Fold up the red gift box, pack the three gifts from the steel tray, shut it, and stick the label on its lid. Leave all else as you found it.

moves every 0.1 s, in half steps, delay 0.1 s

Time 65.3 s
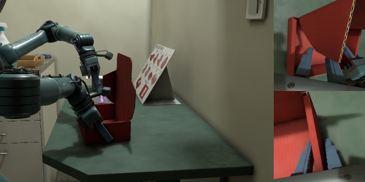C513 R479591473554582516529500404022e440535390 L462567518528587459517453413029e398513597

R511460502500500512500 L463552550487502527500
R504440500501496524500 L475560560489500521500
R498428499501494532500 L487560542494500513500
R500432496503494533492 L495550516
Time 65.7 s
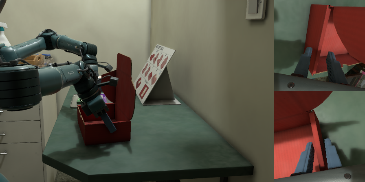C513 R480580473542589517530504405022e440529391 L457579528514586452524449417030e393523604

R516452479509494537500 L500530500
R533472460514494540486
R544484450518494542500
R544484450519494541478
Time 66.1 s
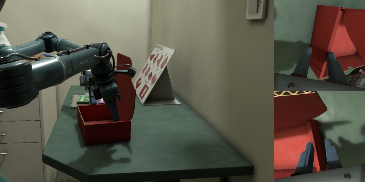C513 R484572467518595525531519407021e439529389 L457580528515586451524448418031e392524605

R544482450519496541500
R546482454520496539500
R554484480525496528500
R561484509530498517500
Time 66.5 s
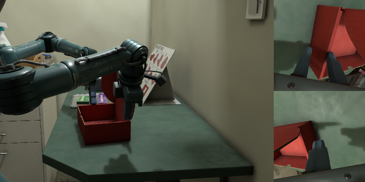C513 R494568457489591540526541413000e440533391 L457580528515586450524448418031e392524605

R561484530530500510500
R552484541526502507500
R521486552517502504500e512496544
R490490556
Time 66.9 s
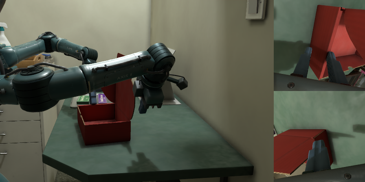C513 R504564466482579558522561424000e446535406 L457580528515586450524448418031e392524605

R467492529499500487500
R456496498496502476500
R450498489495502471500
R448500500495502471500
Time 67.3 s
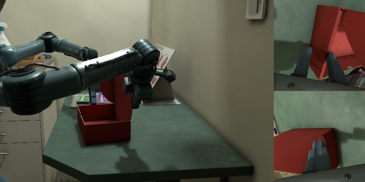C513 R496563468494582556530555422000e441535393 L457580528515586450524448418031e392524605

R449500517496502469500
R450502530496502469500e477488461
R459502545495502468500e488484482 L500518500
R471502553495504468500e499484502
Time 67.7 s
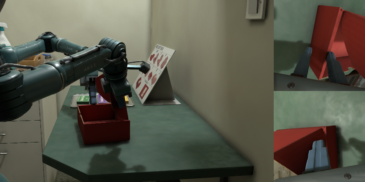C513 R486563473516583553540544419000e436533384 L457580529515586450524448418031e392524605

R485502557497502479500e510484521
R498504563499500490500
R513506561
R528504549
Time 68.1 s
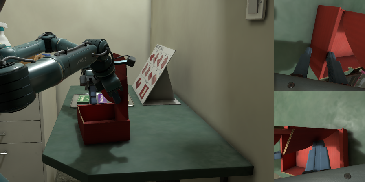C513 R484562483526582552543538418000e438531387 L457580529515586450524448418031e392524605

R536504533500500500500
R538502522
R530502510
R511502502
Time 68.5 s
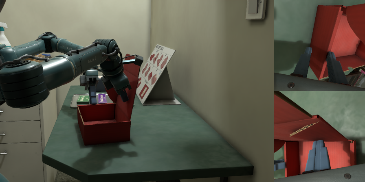C513 R491563490525582552543538418000e442531396 L457580528515586450524448418031e392524605

R468498487498500511500
R422492469493500526500e485486469
R396492454489500536500e478480460
R392496449484502535500
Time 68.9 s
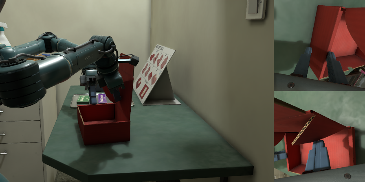C513 R478561484513587548537541417000e440529391 L457580528515585450524448418031e392524605

R426500464486500525500
R469500485494500513500
hold
R500502500
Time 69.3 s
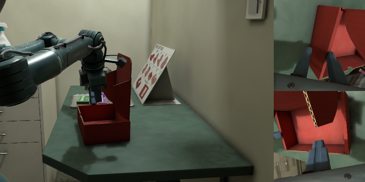C513 R468561479504590543532540414000e438528388 L457580528515585450524448418031e392524605

hold
hold
hold
R477496480492476490510 L501490543507488507504e481486507
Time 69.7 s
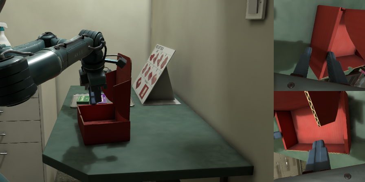C513 R468561479503590543532540414000e438528388 L457580528515585450524448418031e392524605

R453492458486454481500 L504464586510476511514e459482516
R448486445484444477500 L516460604510460514500e462486514
R454488442483444479500 L527482606512448518511e480488506
R468490443480444480500 L538498608515442521500e494486498
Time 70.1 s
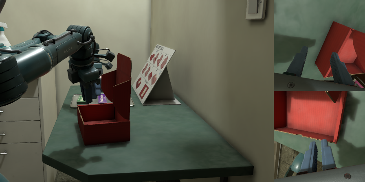C513 R460559471503593535562526426010e435526383 L459575545517589458545455422049e386522607

R475488443481442481504 L539502606515440521511e504484493
R482488443480442483500 L537502605516440520500
R488490442480442483500 L535502604516440520512
R492490442480442483500 L534502605516440520500
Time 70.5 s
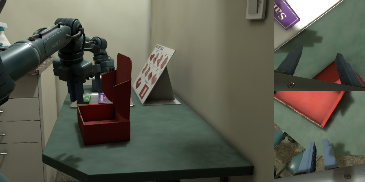C513 R454557457505598522592504461014e430525377 L468575570516596478583474450074e387519606

R495488442480442483504 L534502603514442519512
R495488442480444483500 L534500603514442519500
R494488444480444483500e476496475 L534500603513442520511
R494490444479442481500e473492475 L534502603513440520500
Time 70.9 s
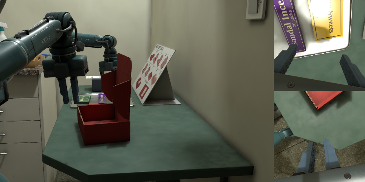C513 R453554445511599511599489502018e425525372 L475576592508599492599491488094e395517601

R494490446479446484500 L531502596514444519500
R498494466487466491500 L519500560510466511500
R500498488495488497503 L509500520505488503500
hold
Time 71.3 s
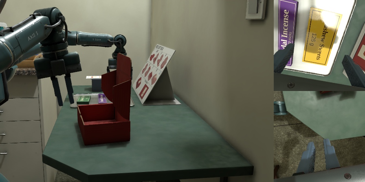C513 R452553438516599504594483528018e422525368 L479576605500600499599500514095e404519595

hold
R500500500 L500500500
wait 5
R498500499
hold
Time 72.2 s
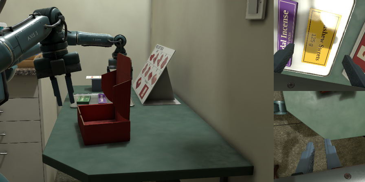C513 R452553438516599504595483528021e422525368 L479576605500600500599500514095e404519595

hold
hold
L500532504500500500503
L501562506500500500504
L501580506
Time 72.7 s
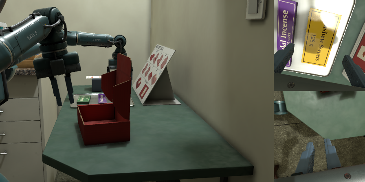C513 R452553437517599504594483528021e422525368 L479578605501600500599499514097e404519595

L501572503
L499552502
L499528502e501520506
L500510500
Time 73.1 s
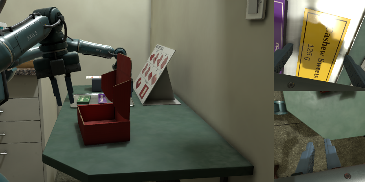C513 R452553438516599504595483528021e422525368 L479593606500600500599500514099e405527597

hold
hold
L500500500500500500471
hold
hold
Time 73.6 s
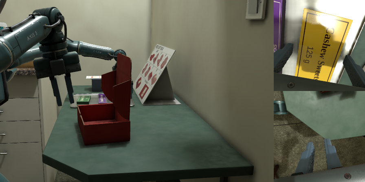C513 R452553438516599504595483528021e422525368 L479594606500600500599500514095e405527597

hold
hold
hold
hold
